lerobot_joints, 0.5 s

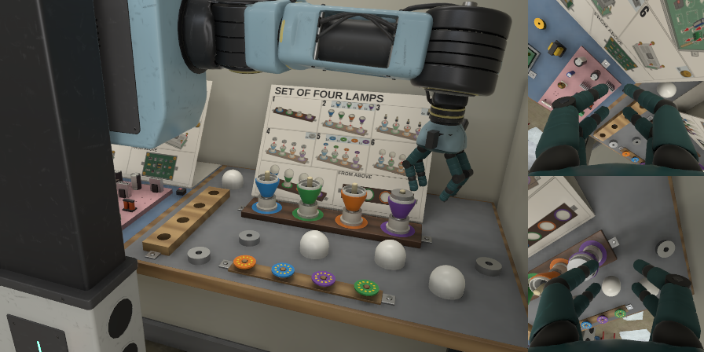R joints 94 104 -107 105 -94 78 -62, 331 -528 133, 0 1 -100, -45 -89 -1, 45, tips 19 -31 131, 19 31 131, -19 31 131, -19 -31 131. L joints 88 50 -89 121 -92 90 26, 397 147 203, 1 0 -100, 70 -71 0, 19, tips 19 18 131, 19 -18 131, -19 -18 131, -19 18 131. Torso joints 741. Base. Camera -517 -469 469, 87 31 -38, 33 -94 1
{"right_j1.pos": 94.4, "right_j2.pos": 104.0, "right_j3.pos": -106.6, "right_j4.pos": 105.0, "right_j5.pos": -93.9, "right_j6.pos": 78.2, "right_j7.pos": -61.5, "right_grip.pos": 41, "right_thumb_x.pos": 18.6, "right_thumb_y.pos": -30.5, "right_thumb_z.pos": 131.3, "right_index_x.pos": 18.6, "right_index_y.pos": 31.0, "right_index_z.pos": 131.1, "right_middle_x.pos": -18.6, "right_middle_y.pos": 30.9, "right_middle_z.pos": 130.8, "right_ring_x.pos": -18.6, "right_ring_y.pos": -30.5, "right_ring_z.pos": 130.7, "left_j1.pos": 88.4, "left_j2.pos": 49.6, "left_j3.pos": -89.3, "left_j4.pos": 120.8, "left_j5.pos": -91.6, "left_j6.pos": 90.0, "left_j7.pos": 25.9, "left_grip.pos": 17, "left_thumb_x.pos": 18.6, "left_thumb_y.pos": 17.8, "left_thumb_z.pos": 131.4, "left_index_x.pos": 18.6, "left_index_y.pos": -17.8, "left_index_z.pos": 130.8, "left_middle_x.pos": -18.6, "left_middle_y.pos": -17.7, "left_middle_z.pos": 131.1, "left_ring_x.pos": -18.6, "left_ring_y.pos": 17.8, "left_ring_z.pos": 130.8, "t1.pos": 740.9, "forward.pos": 0.0, "left.pos": 0.0, "turn_left.pos": 0.0}

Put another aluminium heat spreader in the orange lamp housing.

{"right_j1.pos": 93.7, "right_j2.pos": 104.3, "right_j3.pos": -114.9, "right_j4.pos": 83.3, "right_j5.pos": -88.0, "right_j6.pos": 68.6, "right_j7.pos": -109.0, "right_grip.pos": 41, "right_thumb_x.pos": 18.6, "right_thumb_y.pos": -30.7, "right_thumb_z.pos": 131.3, "right_index_x.pos": 18.6, "right_index_y.pos": 31.4, "right_index_z.pos": 131.1, "right_middle_x.pos": -18.6, "right_middle_y.pos": 31.3, "right_middle_z.pos": 130.8, "right_ring_x.pos": -18.6, "right_ring_y.pos": -30.9, "right_ring_z.pos": 130.7, "left_j1.pos": 88.4, "left_j2.pos": 49.6, "left_j3.pos": -89.3, "left_j4.pos": 120.7, "left_j5.pos": -91.6, "left_j6.pos": 90.0, "left_j7.pos": 25.8, "left_grip.pos": 17, "left_thumb_x.pos": 18.6, "left_thumb_y.pos": 17.8, "left_thumb_z.pos": 131.4, "left_index_x.pos": 18.6, "left_index_y.pos": -17.6, "left_index_z.pos": 130.7, "left_middle_x.pos": -18.6, "left_middle_y.pos": -17.9, "left_middle_z.pos": 130.5, "left_ring_x.pos": -18.6, "left_ring_y.pos": 17.9, "left_ring_z.pos": 130.8, "t1.pos": 741.0, "forward.pos": -0.1, "left.pos": -0.2, "turn_left.pos": 0.0}
